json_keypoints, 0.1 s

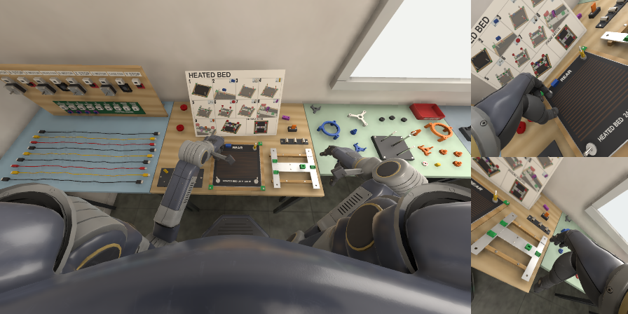R 323 -341 151, 0 0 -100, 100 0 0, 96, tips 15 -12 123, 21 106 124, 4 106 125, -13 107 122, -28 104 102. L 421 69 77, 2 -2 -100, -95 30 -3, 14, tips 15 -26 124, 15 -67 125, 7 -44 74, -10 -40 66, -21 -39 60. Base. Head 0 63. Camera 95 -1 685, 45 0 -89, 0 -100 0
{"right": {"points": [323.1, -341.5, 271.0, 264.7, -341.5, 151.2, 380.7, -341.4, 150.8], "thumb": [14.9, -12.0, 123.1], "index": [21.1, 105.6, 124.2], "middle": [3.9, 106.3, 125.3], "ring": [-12.5, 106.7, 121.6], "little": [-28.1, 104.4, 102.2]}, "left": {"points": [418.5, 71.2, 196.6, 405.0, 74.3, 76.2, 437.5, 64.2, 77.1], "thumb": [15.4, -26.3, 124.3], "index": [15.2, -67.0, 125.4], "middle": [6.6, -43.9, 74.1], "ring": [-9.7, -40.5, 65.7], "little": [-21.1, -39.1, 59.6]}, "base": [0.0, 0.0, 0.000], "head": [-0.001, 1.098]}

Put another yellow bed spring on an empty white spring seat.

{"right": {"points": [323.0, -341.3, 271.1, 264.7, -341.3, 151.2, 380.7, -341.2, 150.9]}, "left": {"points": [401.5, 118.2, 195.2, 387.1, 123.3, 75.0, 418.8, 111.0, 75.5], "thumb": [15.4, -26.5, 124.3], "index": [15.0, -67.2, 125.4], "middle": [6.6, -43.9, 74.2], "ring": [-9.8, -40.5, 65.7], "little": [-21.1, -39.4, 60.0]}, "head": [0.000, 1.096]}
